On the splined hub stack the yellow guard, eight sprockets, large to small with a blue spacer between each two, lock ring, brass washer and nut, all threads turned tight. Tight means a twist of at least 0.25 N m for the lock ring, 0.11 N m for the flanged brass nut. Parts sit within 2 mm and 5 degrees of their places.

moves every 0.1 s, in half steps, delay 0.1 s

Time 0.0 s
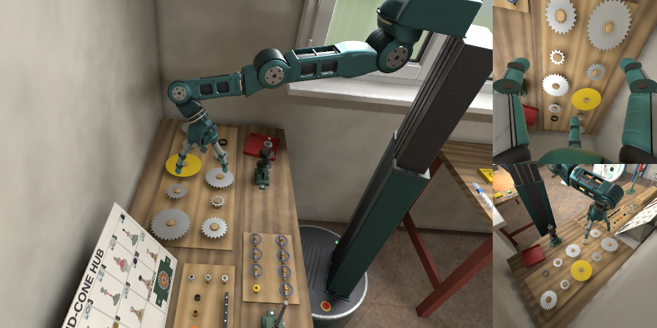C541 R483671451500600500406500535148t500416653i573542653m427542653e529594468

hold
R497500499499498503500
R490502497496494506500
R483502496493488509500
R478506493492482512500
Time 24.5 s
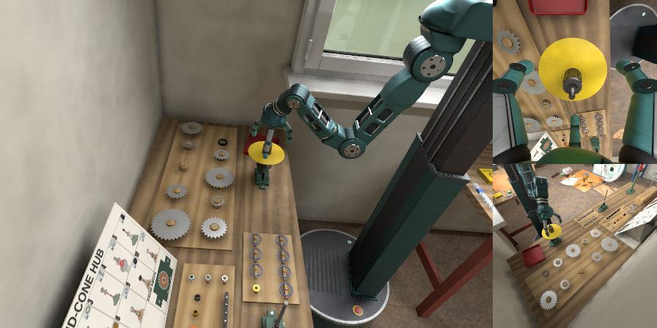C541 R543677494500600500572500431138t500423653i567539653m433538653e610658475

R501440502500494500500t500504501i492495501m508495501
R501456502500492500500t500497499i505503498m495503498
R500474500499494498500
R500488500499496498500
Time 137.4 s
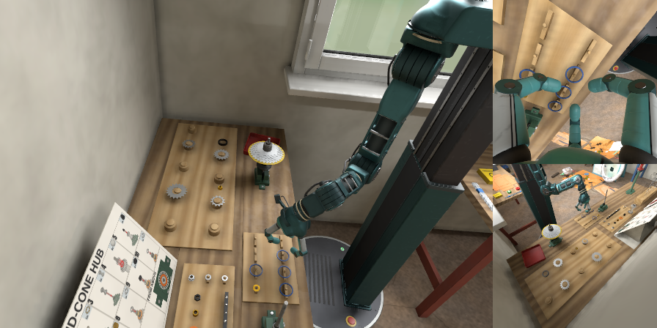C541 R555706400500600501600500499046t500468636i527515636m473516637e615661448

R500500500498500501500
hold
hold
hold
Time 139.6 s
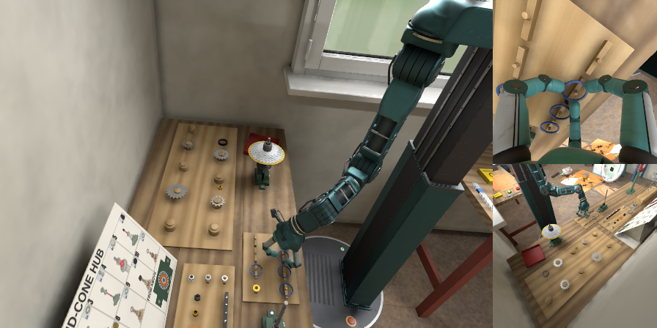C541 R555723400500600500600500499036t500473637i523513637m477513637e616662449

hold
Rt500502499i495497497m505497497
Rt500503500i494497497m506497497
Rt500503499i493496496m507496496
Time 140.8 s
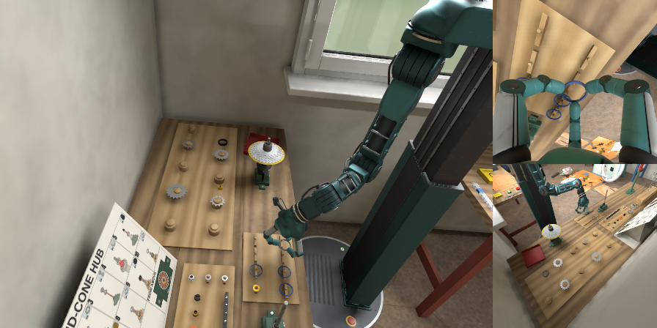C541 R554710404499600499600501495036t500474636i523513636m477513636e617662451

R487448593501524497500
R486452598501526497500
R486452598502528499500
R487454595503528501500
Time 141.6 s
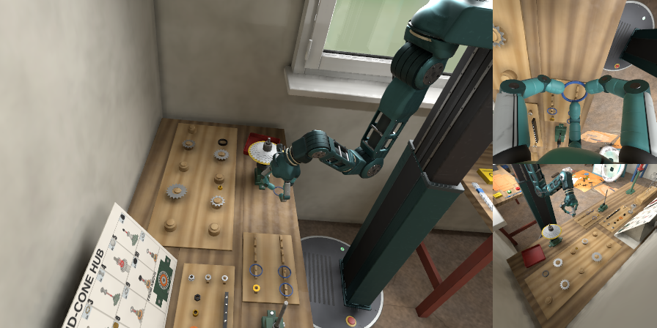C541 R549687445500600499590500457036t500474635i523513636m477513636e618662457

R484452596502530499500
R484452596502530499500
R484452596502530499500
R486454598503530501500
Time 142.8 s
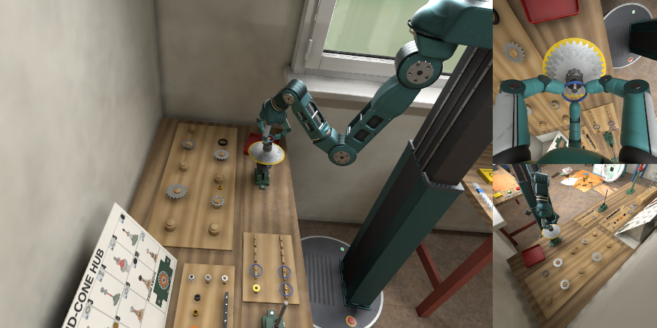C541 R542677495501600500560499420036t500474635i523513636m477513636e603659466

R500510500
hold
hold
hold
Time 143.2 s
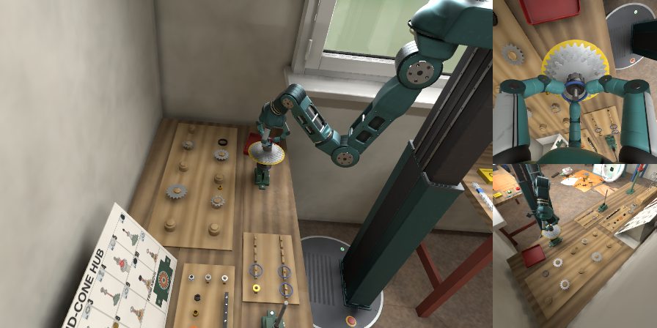C541 R541679495500600500560500420036t500474635i523513636m477513636e604660465

hold
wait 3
R500502500492500501500
R503508501481500501500
R503510503475500501500
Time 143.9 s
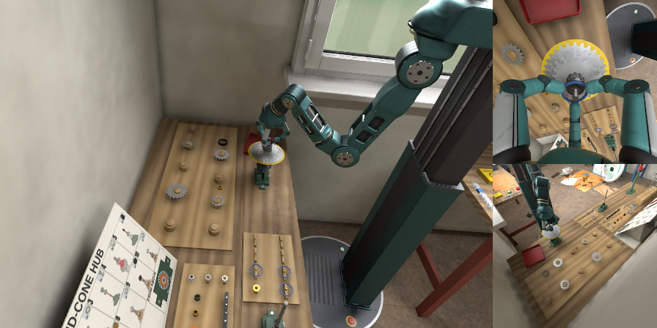C541 R542680495500600497560498420036t500474635i523513636m477513636e603660466

R501512504477500502500
R499510503484500504500
R500510500
R502508499
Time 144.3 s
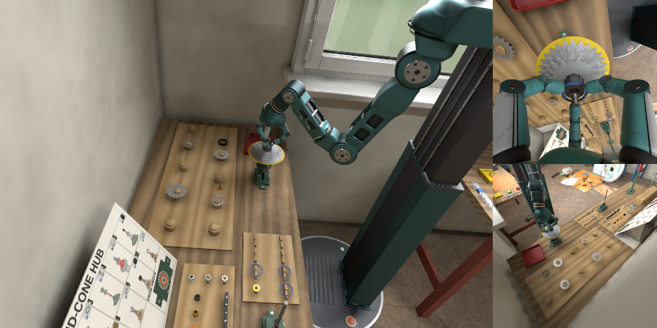C541 R542682495498599483560488421036t500474635i523513636m477513636e603659468

R501506502
R501504504
R501504502
hold
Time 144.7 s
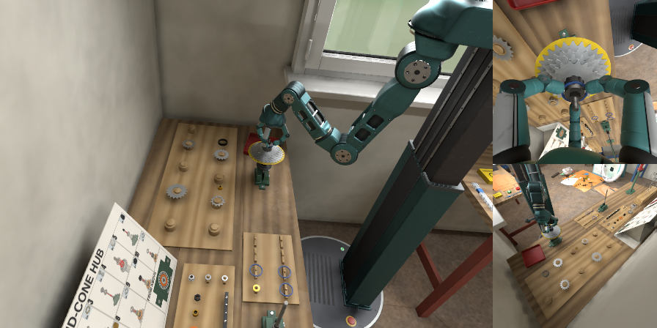C541 R542683495498598483560487421036t500474635i522513636m477513636e604660468

R500502500
R499502498
R499502496
R499500496502500499500
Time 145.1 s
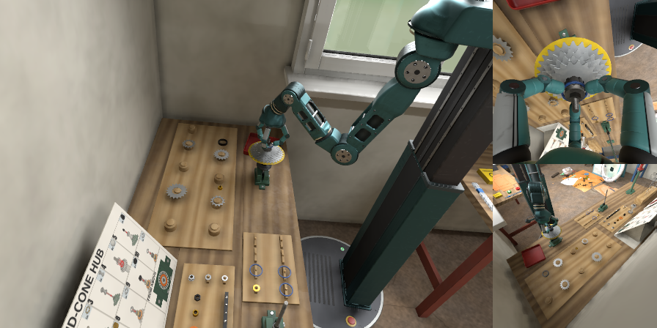C541 R542684495498599483560487421036t500474635i522513636m477513636e605660468

R499500496506500498500
R499500498509500496500
R499502498511500496500
R499502498511500496500
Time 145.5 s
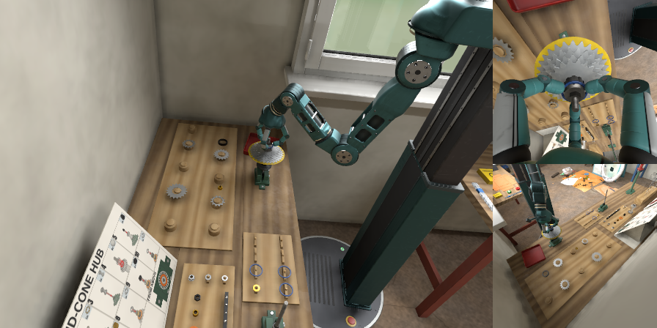C541 R542684495500599488560491420036t500474635i522513636m477513636e604660467

R500504500509500496500
R501508502
R501512502
R500512500m511495493
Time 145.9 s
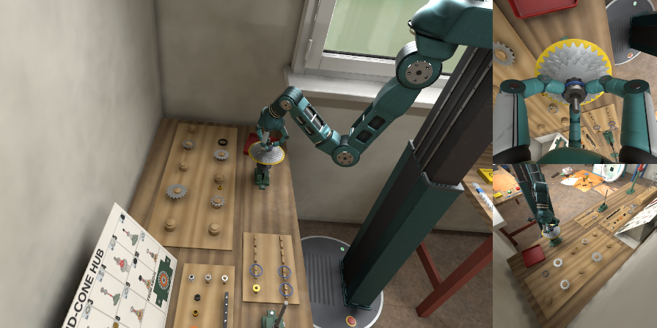C541 R542685495502600493560493420036t500474635i522513636m477513636e605660466

R500512500
R500512500
R500512500
R500510500
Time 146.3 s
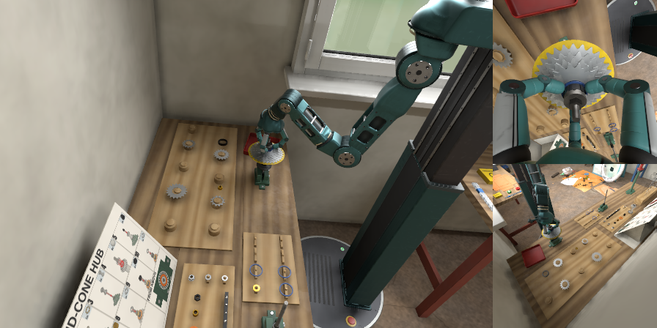C541 R542688495502600493560493420036t500474635i522513636m477513636e606660466

hold
hold
R500500500500502500500t500505498i491495495m510495494
Rt500502499i496498498m504498498
Rt500499500i501500500m499500500
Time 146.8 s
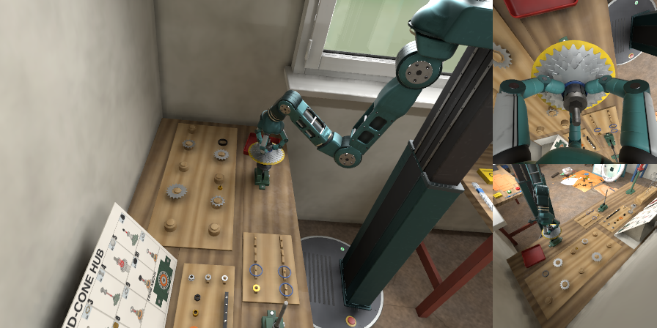C541 R542688495502600493559493419036t500474635i522513636m477513636e606660466

R500500500500498500500
R500500500500500500500t500498500i502501500m498501500
R500498500t500497500i503502500m497502500
R500492500t500496500i504502500m496502500
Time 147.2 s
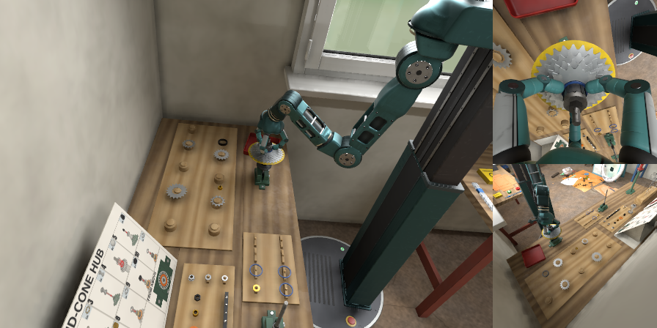C541 R542688495502600493559493419039t500472635i524514636m476514636e606660466

R500486500500498500500t500496500
R500478500
R500474500t500499501
R500480500
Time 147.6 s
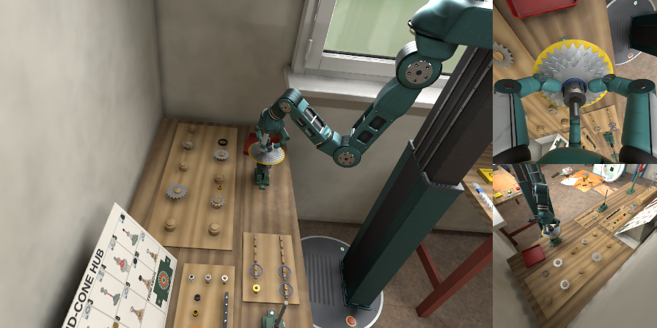C541 R542685495502600493559493420046t500468635i527515636m473516636e604660466

hold
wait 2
Rt500498502i502501502m498501502
Rt500488511i512507511m488507511
Rt500470517i528516517m472516517
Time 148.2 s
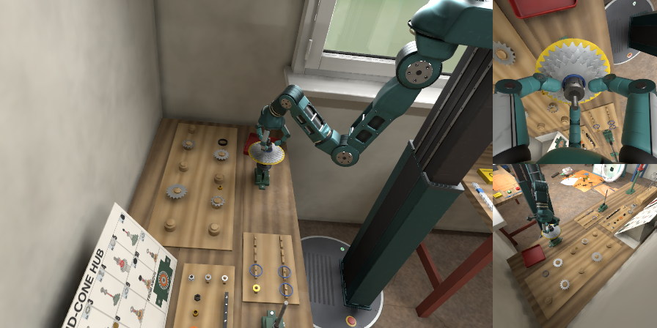C541 R542683495502600493560493420049t500467638i528516637m472516638e604660466

Rt500460514i537522514m463521514
Rt500464506i533519506m467519506
Rt500476499i521512499m479512499
Rt500488498
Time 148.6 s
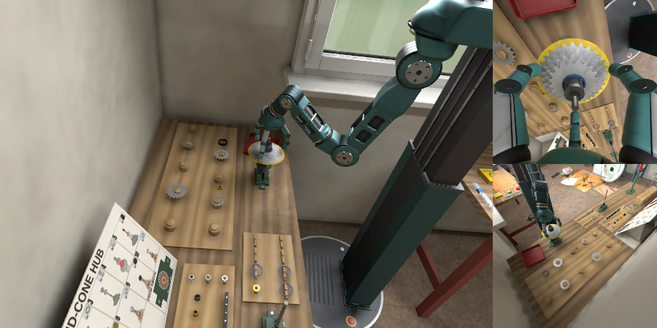C541 R542683495502600493560493420138t500424654i567539654m432539654e604660466

hold
hold
hold
hold
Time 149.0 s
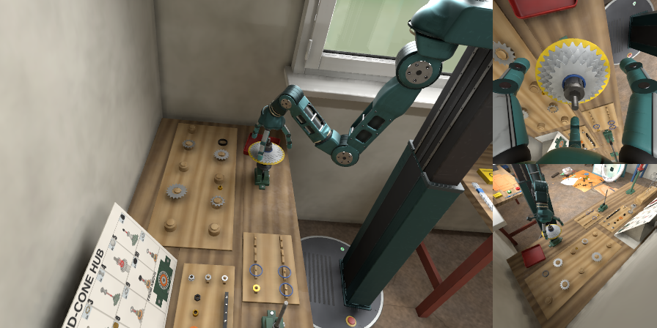C541 R542683495502600493560493420148t500416652i573542652m427542652e604660466

R500484500507500502500t500508500i494497500m505497500
R500466500514500503500t500513500i490494500m510494500
R500442500512498504500t500512500i489494500m510494500
R500430500t500508500i490494500m510494500
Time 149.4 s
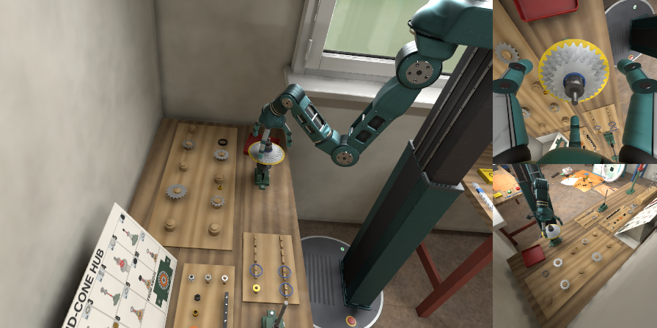C541 R542679495500600499560499420134t500426652i565538652m434538653e603659466

R500434500500496500500t500505500i489494500m510494500
R500450500499492498500t500504500i489494500m510494500
R501470502t500505500i489494500m510494500
R500484500499496498500t500507500i489494500m510494500
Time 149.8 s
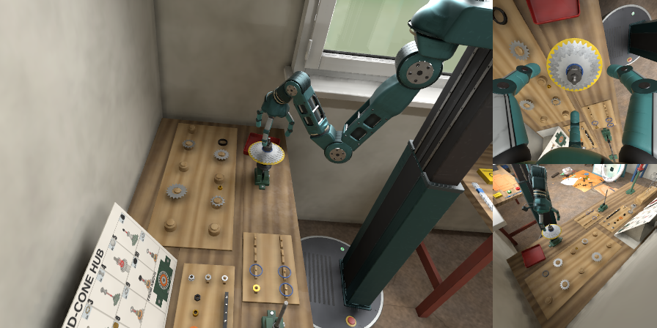C541 R542667495500600500563500422110t500433653i552530652m446531653e596657468

R500494500500498500500t500508500i495497500m510494500
Rt500509500i496497500m504498500
Rt500509500i497498500m504498500
Rt500509500
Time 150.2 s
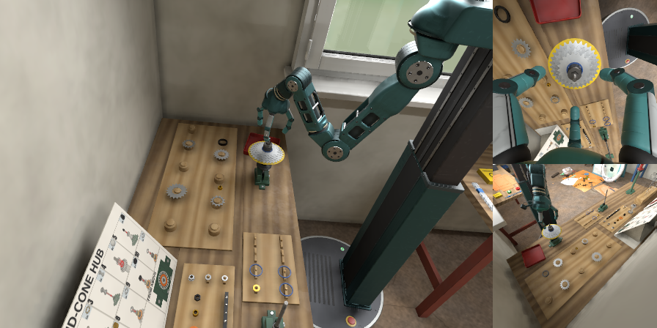C541 R542665495500600500564500423091t500443653i545526652m455526653e595657468

Rt500499500i497498500m504498500
Rt500504500i490494499m510494499
Rt500501500i499499500m501499500 B501500500
Rt500509499i494496499m506497499 B508500503
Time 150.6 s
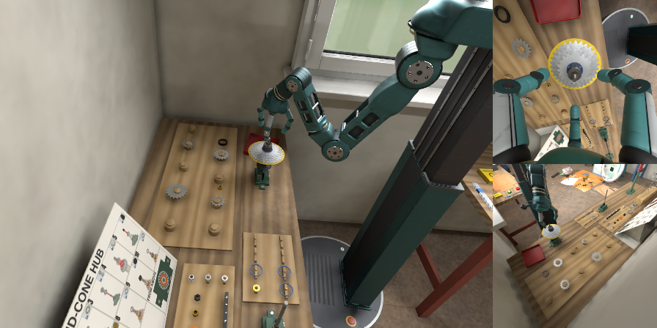C541 R542665495500600500564500423082t500447653i541523652m460523652e595657468

Rt500502500i505503501m495503501 B521500509
R496502500m496502500 B536500513
B548500513
Ri502501500 B557500518
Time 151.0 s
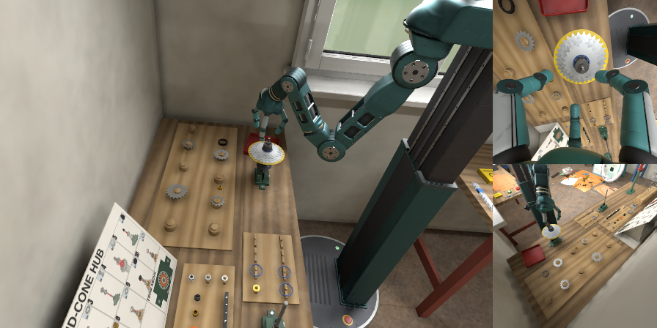C541 R531665492499600500567500426079t500452653i541524653m459524653e582657467

B562500522
B562500523
B557500522
B548500519
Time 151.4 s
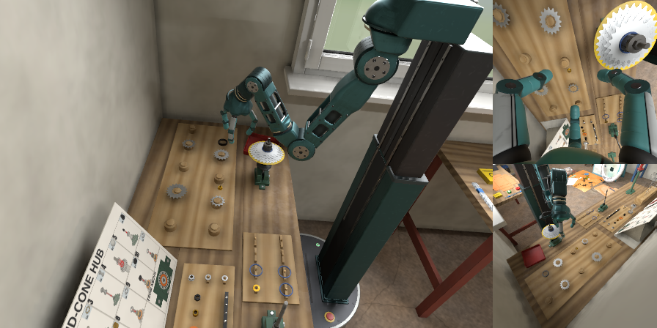C541 R503666486500600500572500431081t500451653i542524653m458524652e556657465

B535499514
B521499508
hold
hold
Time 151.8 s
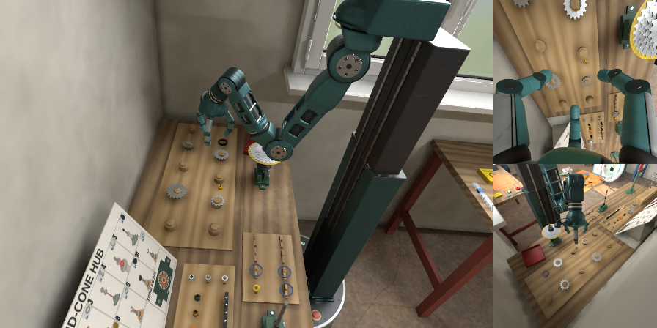C541 R488666482501600500574499433081t500451653i542524653m458524652e546657463

hold
hold
hold
hold
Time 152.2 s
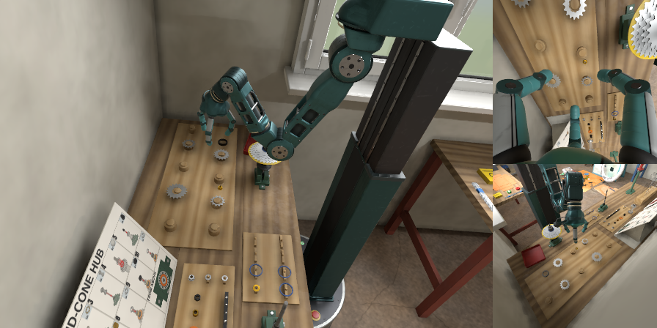C541 R490665482500600500574500433081t500451653i542524653m458524652e546657463

hold
hold
R496508495500498500500 B500500500
R485520489
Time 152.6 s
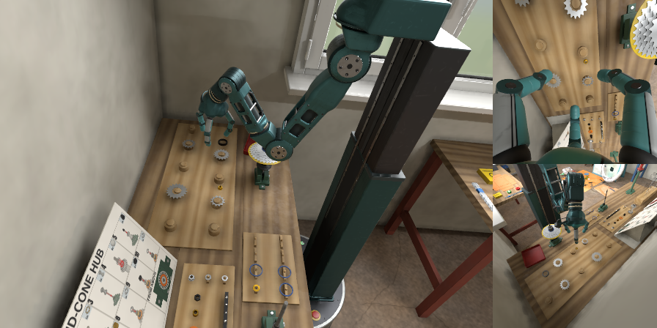C541 R489665482500600500575500433081t500451653i542524653m458524652e546657463

R471536481500496500500
R462548474501494502500
R454560469501492502500
R450568464500490500500
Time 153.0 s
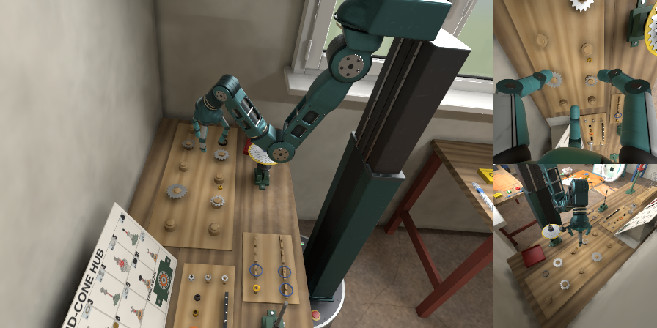C541 R483674477500600500577500436081t500451653i542524653m458524652e548658461

R447572463500490500500
R444574461501492502500
R443574462501494502500
R443572464499494503500
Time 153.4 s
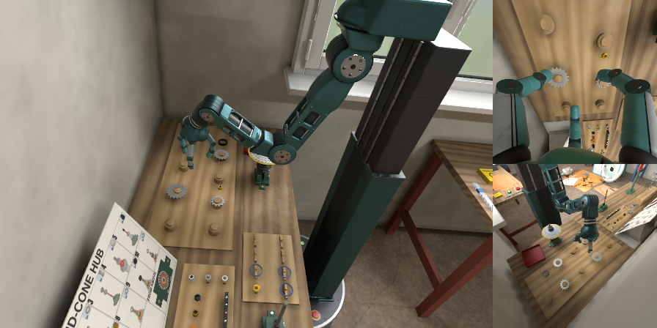C541 R472689470501600500581500441081t500451653i542524653m458524652e546657458

R448564466499494503500
R456556470499494503500
R465542477
R476530483501498502500
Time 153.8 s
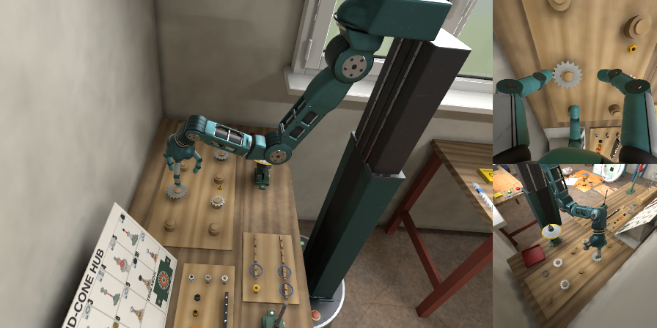C541 R462701463501600500583499444081t500451653i542524653m458524652e541655456

R486518491
R492510497
hold
hold
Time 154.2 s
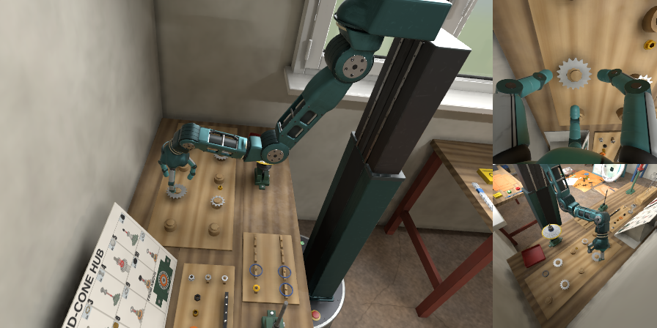C541 R459705461500600500583500445081t500451653i542524653m458524652e539654456

hold
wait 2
R500510500
R500522500
R500536500
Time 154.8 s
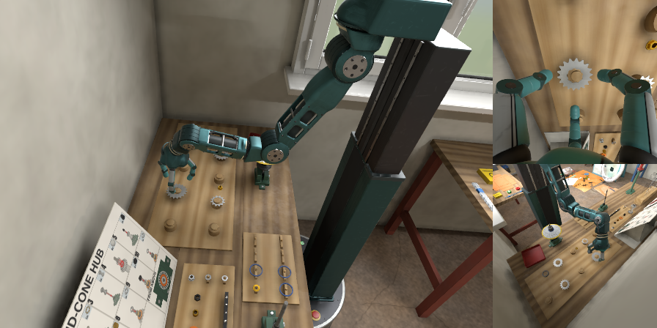C541 R459706461500600500583500445081t500451653i542524653m458524652e540654456

R499544498
R499542498
R500532500
R500518500
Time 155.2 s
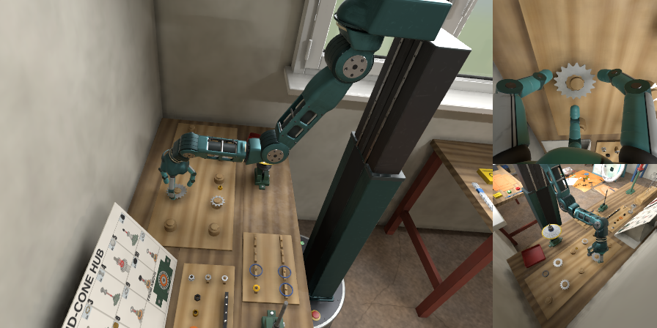C541 R459715461500600500583500445081t500451653i542524653m458524652e540654456

R500508500
R500502500
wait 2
Rt500506500i495497500m505497500
Rt500511500i490494500m510494500
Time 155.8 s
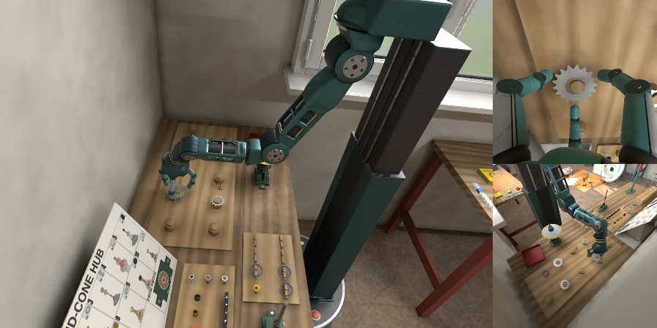C541 R459716461500600500583500445081t500451653i542524653m458524652e540654456

Rt500512500i489494500m510494500
Rt500512500i489494500m510494500
Rt500512500i489494500m510494500
Rt500502499i496498499m504498499
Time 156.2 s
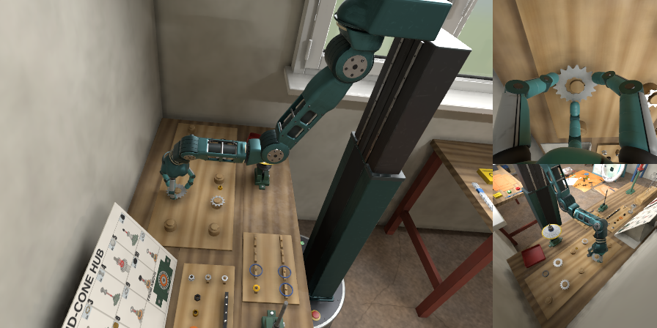C541 R459716461500600500583500445059t500464653i534519653m466519653e540654456

Rt500507497i489494496m511494496
Rt500513495i482490493m518490493
Rt500514495i480489492m520489493
R500502500
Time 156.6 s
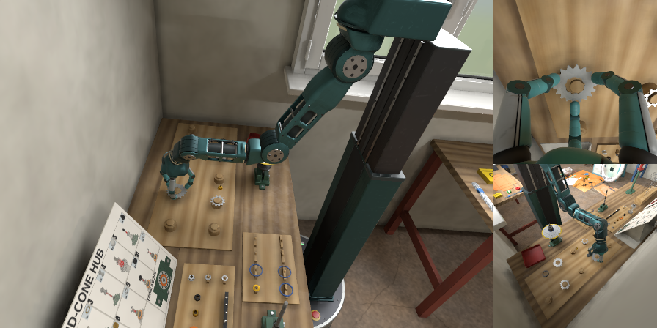C541 R459716461500600500583500445059t500464652i534519653m466519653e540654456

R500500500
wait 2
R500492500
R500480500
R500462500
R500446500500498500500
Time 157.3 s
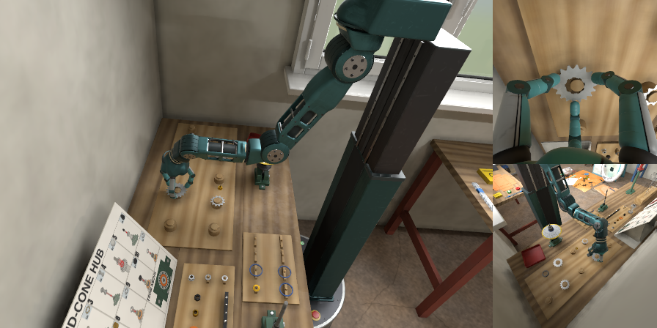C541 R459713461500600500583500445059t500464652i534519653m466519653e540654456

R500426500
R500410500500496500500
R500402500499494498500
R500402500499494498500
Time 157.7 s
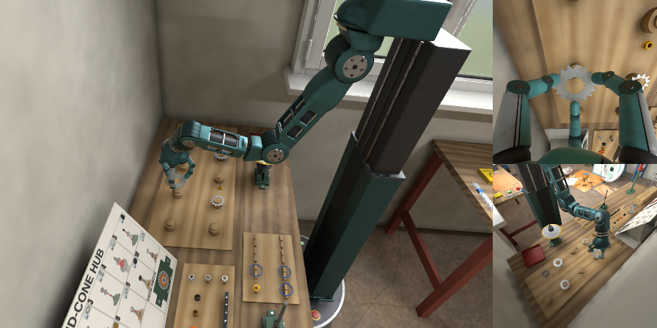C541 R459700461499600500584501446059t500464652i534519653m466519653e539654456

R498402501500494500500
R500406500500494500500
R500412500499494498500
R501424502499496498500
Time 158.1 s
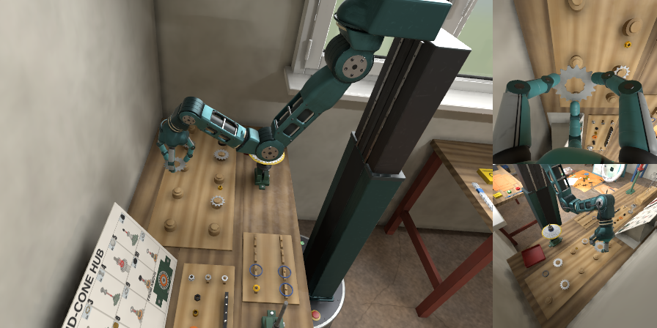C541 R459680461499600500587501450059t500464652i534519653m466519653e534651456

R501442502
R500458500500498500500
R500476500
R499486498499498498500
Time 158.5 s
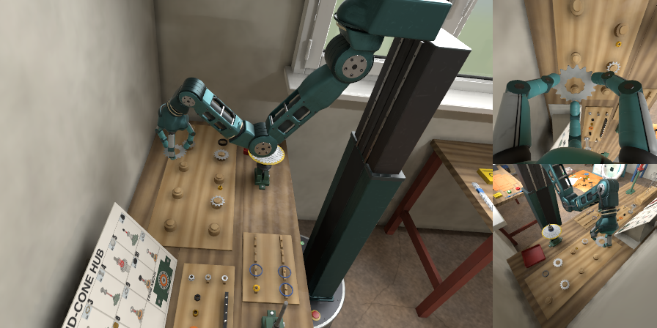C541 R459666461499600500588501452059t500464652i534519653m466519653e529648456

hold
R500498500
hold
hold
B498500496
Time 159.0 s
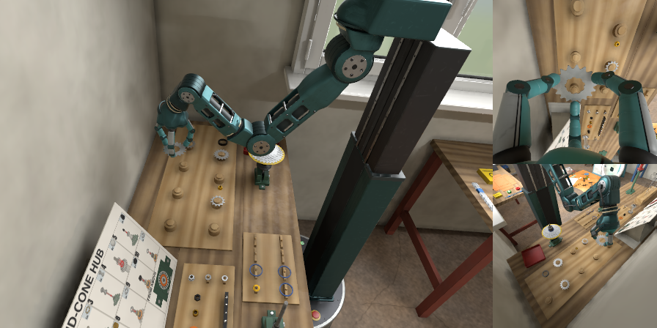C541 R459665461500600500588500453059t500464652i534519653m466519653e528647456

B491500486
B482500470
R503498503 B473501454
B465502440
